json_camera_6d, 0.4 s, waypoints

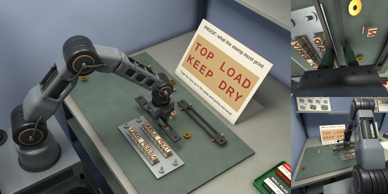R 60 93 1353, 0 72 70, 84 -38 39, 35. Base. Camera 1070, 0 -73 -69
{"arm": {"position": [0.060, 0.093, 1.353], "rotation": [-0.541, -0.585, 0.605, 0.841, -0.377, 0.387], "gripper": 0.035}, "base": [0.000, 0.000, 0.000]}

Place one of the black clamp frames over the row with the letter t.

{"arm": {"position": [0.055, 0.148, 1.295], "rotation": [-0.540, -0.583, 0.607, 0.842, -0.373, 0.391], "gripper": 0.000}, "base": [0.000, 0.000, 0.000]}
